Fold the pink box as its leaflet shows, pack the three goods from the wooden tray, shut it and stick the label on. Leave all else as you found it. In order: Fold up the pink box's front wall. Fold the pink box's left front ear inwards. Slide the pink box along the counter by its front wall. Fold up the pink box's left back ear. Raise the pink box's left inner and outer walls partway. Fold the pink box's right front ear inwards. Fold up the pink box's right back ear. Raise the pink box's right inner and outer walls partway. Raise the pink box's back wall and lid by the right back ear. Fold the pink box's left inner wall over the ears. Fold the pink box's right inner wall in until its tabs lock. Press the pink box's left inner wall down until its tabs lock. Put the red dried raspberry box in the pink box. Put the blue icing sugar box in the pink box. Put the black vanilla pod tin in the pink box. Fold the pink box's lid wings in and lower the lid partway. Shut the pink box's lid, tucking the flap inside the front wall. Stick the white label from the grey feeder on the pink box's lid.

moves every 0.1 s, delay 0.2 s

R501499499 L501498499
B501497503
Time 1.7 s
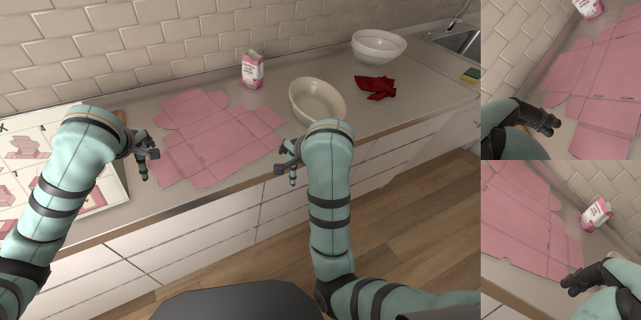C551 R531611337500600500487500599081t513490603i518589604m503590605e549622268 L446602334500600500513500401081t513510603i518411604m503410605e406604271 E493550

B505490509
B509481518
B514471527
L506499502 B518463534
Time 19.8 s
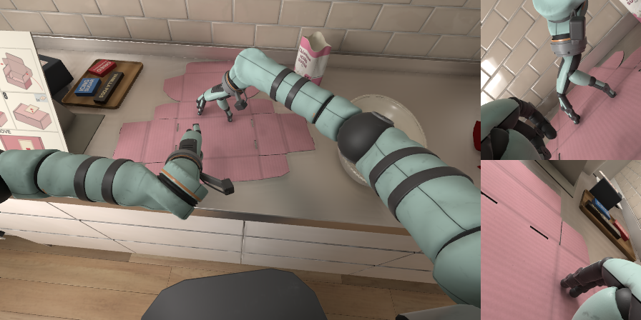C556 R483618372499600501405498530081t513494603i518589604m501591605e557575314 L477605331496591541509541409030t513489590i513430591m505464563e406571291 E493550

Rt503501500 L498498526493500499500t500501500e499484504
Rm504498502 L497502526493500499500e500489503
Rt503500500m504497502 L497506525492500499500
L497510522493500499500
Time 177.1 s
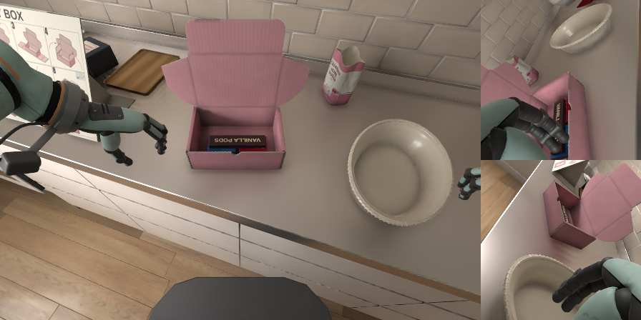C555 R598581288501600500424501565042t512512604i518567605m503567605e633560208 L459577308500600500413500450042t512488605i517433605m503433605e372541266 E500549

R469492538517478500500 L494495527516518498500
R469492538517478501500 L494495527517519498500
R470491538518478501500 L494495526517519498500
R470491537518478501500 L494495525517518498500
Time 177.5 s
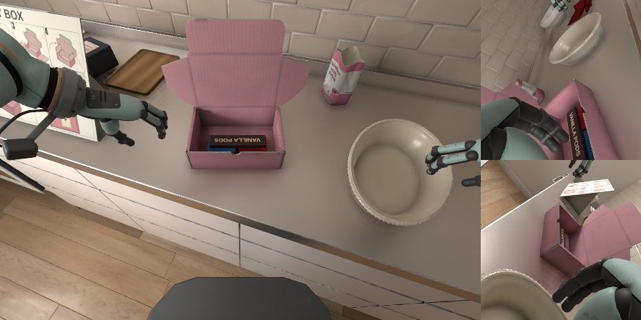C555 R587579302498598519409490541042t512512604i518567605m503567605e635561220 L457575318505598519405510472042t512488605i517433605m503433605e372545266 E500549

R470492537518479501500e496510547 L495495525518518498500
R470492537518479501500e492517549 L495496526518519499500
R470492538518478501500e487521551 L494496527517519499500
R470493538518478501500e481523553 L494496527517519498500
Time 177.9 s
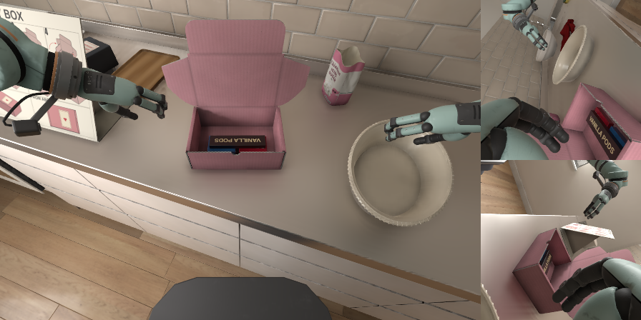C555 R574576320486590541402482506042t512512604i518567605m503567605e635563240 L456573330517590541401516504042t512488605i517433605m503433605e373554268 E500549

R470492538518478501500e475522553 L494496526517518498500
R470492538518478501500 L494496526517518498500
R470492538518479501500 L494495526517519499500
R470493538518479500500 L495496526517518499500
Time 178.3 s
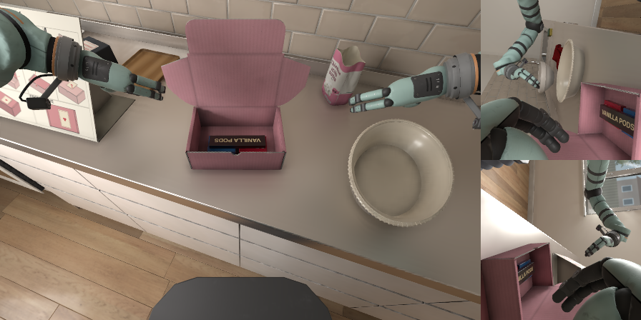C555 R560573337468577556406484468042t512512604i518567605m503567605e627572262 L454572343533577555408514536042t512488605i517433605m503433605e378564274 E500549

R470493539518478500500 L495496527517518498500
R472493536516480500500 L495496526516517498500
R482495522511488500500 L497497515510510499500
R493497506 L499497503
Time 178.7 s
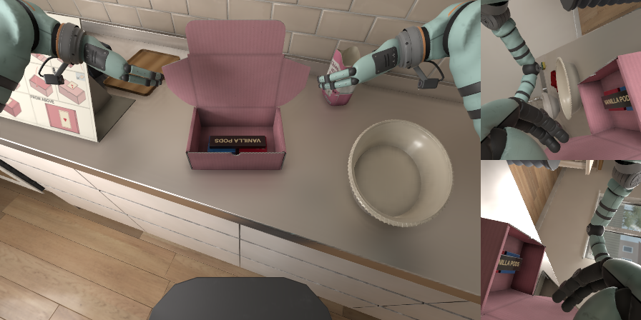C555 R547570355448561560423496437042t512512604i518567605m503567605e612576283 L452570356552561559423504564042t512488605i517433605m503433605e387570283 E500549

hold
hold
hold
hold
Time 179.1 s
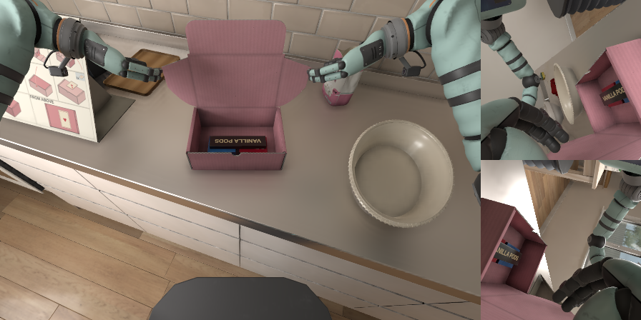C555 R543569358444557560427500432042t512512604i518567605m503567605e606575290 L451569358556557560427500568042t512488605i517433605m503433605e390570286 E500549

L500500501
R500500500 L500500501
L501499500
hold
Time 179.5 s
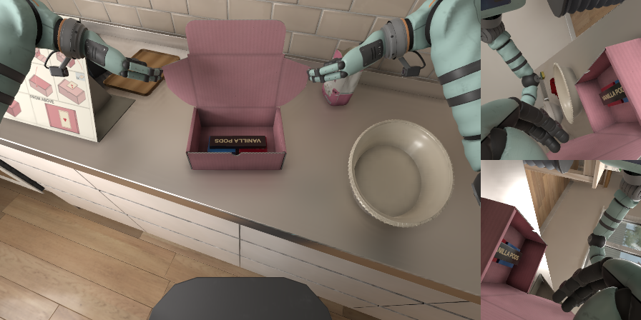C555 R543570359444557560427500432042t512512604i518567605m503567605e605575289 L451570359556557560427500568042t512488605i517433605m503433605e391570286 E500549

hold
hold
R495503504 L505504504
R491508508 L510509508
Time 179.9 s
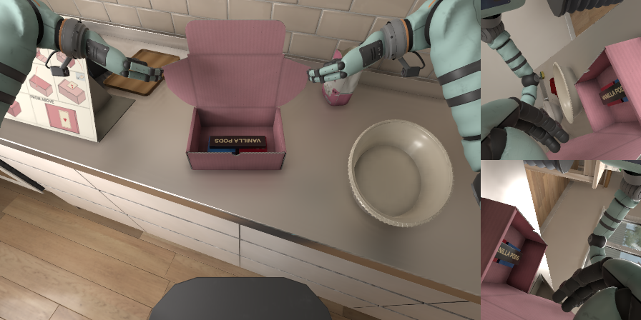C555 R543570359444557560427500432042t512512604i518567605m503567605e605575290 L452570359556557560427500568042t512488605i517433605m503433605e391570287 E500549

R489510510 L511510509
R489510510t500503500i500497500m500497500 L512509509t500496500i500503500m500503500
R489510510500500500500t500505500i500495500m500495500 L511509509t500495500i500505500m500505500
R490509509m500495500 L510509508
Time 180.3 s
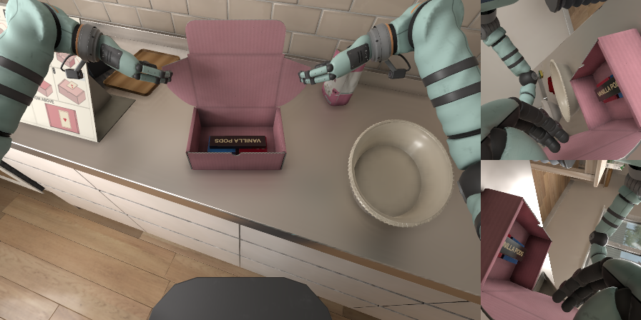C555 R539574363444557560427500432042t512512604i518567605m503567605e602576292 L456574363556557560427500568042t512488605i517433605m503433605e394572289 E500549

R494505504t500504500m500499500 L507505505t501495500m500501500
R498500500t500501500m500499500 Lt500499500m500501500
Rt500503500i500496500m500498500 L500498498501500501500
Rt501508498i500493498m500496499 Lt500498500i500503500m500503500
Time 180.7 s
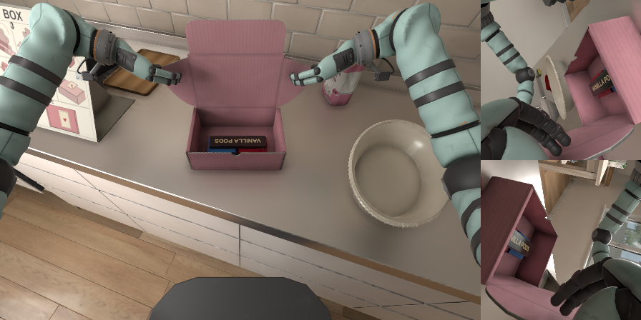C555 R536578366444558560427500432033t513517604i518562605m503563605e597578294 L459578366556557560427501568032t513482605i517438605m503438605e399573292 E500549

Rt500504500i500495500m500496500 L500499498500500500500t500495500i500505500m500505500
R500499499t500503500i500496500m500495500 L500499499i500505500m500505500
Rt500501501 Lt500495500i500505500m500505500
Rt500503500i500496500m500495500 Lt500496500i500505500m500505500
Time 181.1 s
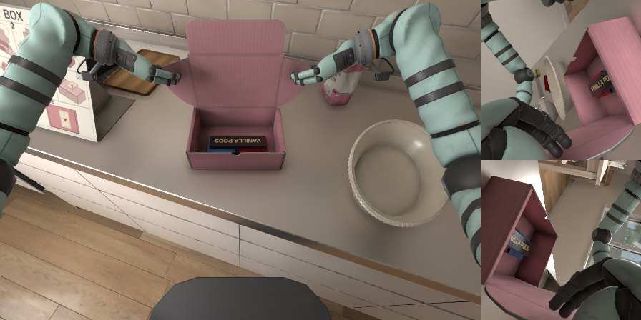C555 R536577366444557560427500432023t513522604i518556605m503559605e597578294 L459578366556557560427500568026t513480605i517441605m503441605e399573292 E500549

Rt500504500i500496500m500495500 Lt500496500i500505500m500501500
Rt500504500i500496500m500495500 Lt500501500i500505500
Rt500499500i500495500m500501500 Li500505500
Ri500495500 Li500506500
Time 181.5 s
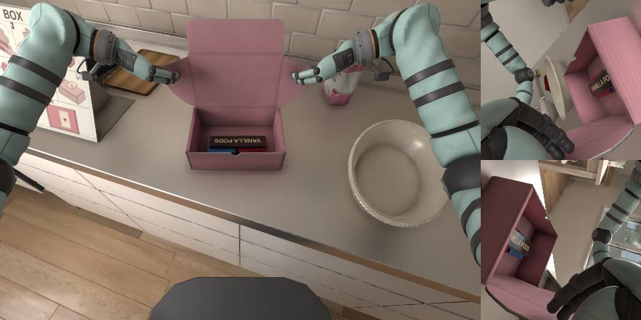C555 R536577366444557560427500432018t513523604i518552605m503555606e597578294 L459578366556557560427500568018t513476605i517447605m503444606e399573292 E500549

Ri500495500m500501499 Li500506500
Ri500495500 Li500506500
Ri500495500 Lt500498500m500501500
Rt500503500i500498500 Lt501492498i500504498m500504499
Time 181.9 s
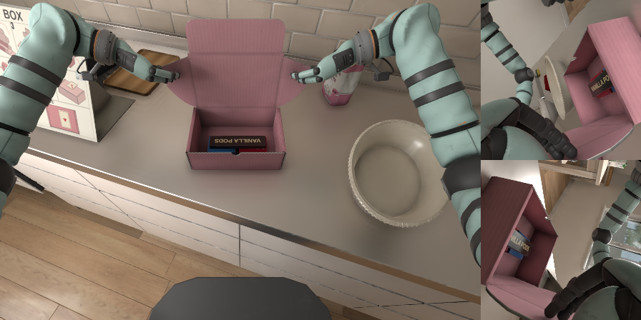C555 R536577366444557560427500432016t513522604i518547605m503555605e597578294 L459578366556557560427500568016t513477605i517453606m503444606e399573292 E500549

Rt501510498i500496498m500497500 Lt501486496i500507496m500505498
Rt501516496i499492496m500495499 Lt501488497
Rt501516495i499491495 Li500506497m500504498
Ri499490495m500495498 Li499506497
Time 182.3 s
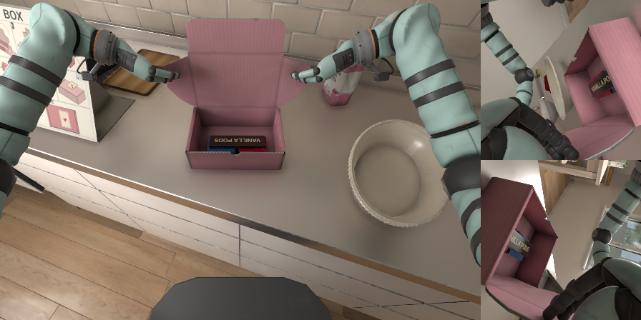C555 R536577366444557560427500432011t513525604i518544605m503554605e597578294 L459578366556557560427500568008t513473603i518457605m503446605e399573292 E500549

Rt501510497i499489495m500495498 Li499507497m500503499
Lt501492498
hold
Ri500490496m500497499
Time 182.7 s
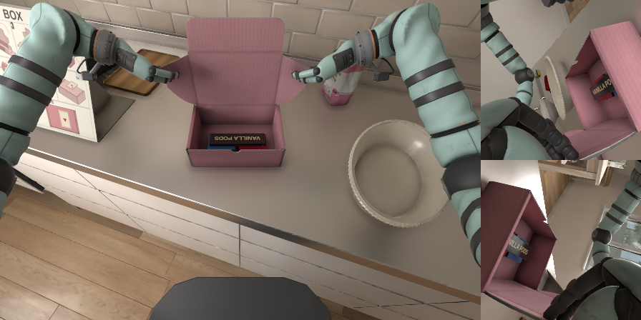C555 R536578366444557560427500431005t513530603i517543604m503551604e597578294 L459578366556557560427500568006t513471603i517457604m503448604e399573292 E500549

Lt501491497m500503499
hold
R501498498 L501498498
R501497498 L501497498i499508497
L500497498t501491497
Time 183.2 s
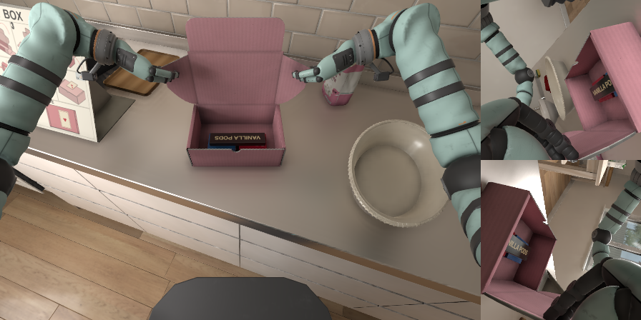C555 R536577366444557559427500431004t512529603i517542605m503550604e597578294 L459578366556557560427500568005t513470603i517457604m503448604e399573292 E500549

Rt502512496i500489495m500497499 Lm501504499
Lt502490497
hold
R500499495500504500500i498492496 L500498496500496500500t502489496i500509496
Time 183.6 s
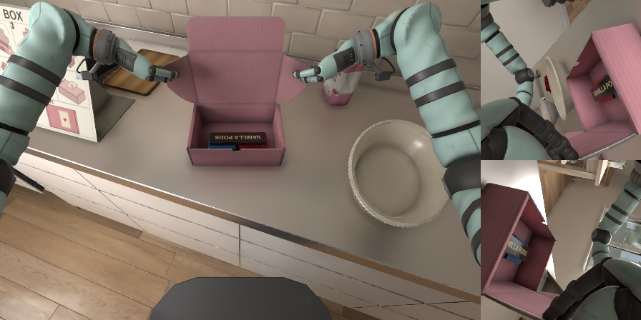C555 R536577366444557560427500431004t512529603i518541604m503550604e597578294 L459577366556557560427500568005t512470603i517457604m504449604e399573292 E500549

R500498490499510499500 L500498491499491501500t502488496i500510496
R498498486498515498500 L502498485498485502500m500504499
R495498483497519497500 L505497482497480503500
R491498482497522497500 L508497482497478502500
